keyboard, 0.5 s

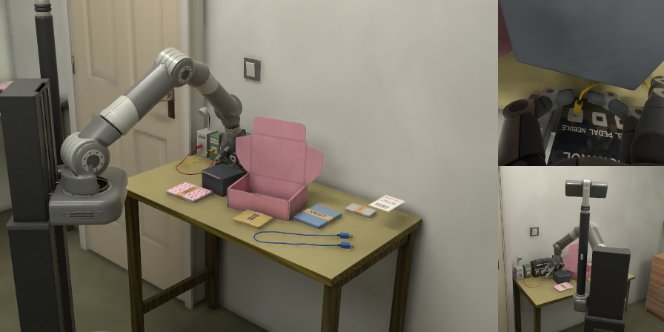R -9 946 2361, 20 96 18, -82 6 57, 20, tips 0 -23 158, 30 119 162, 0 20 160, -30 119 162. Camera 987, 1 37 93, 100 -2 0

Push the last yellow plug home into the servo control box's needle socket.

> d1 w2 x12 thumb 0 5 0 index 0 1 -1 middle 0 -5 0 ring 0 1 -1
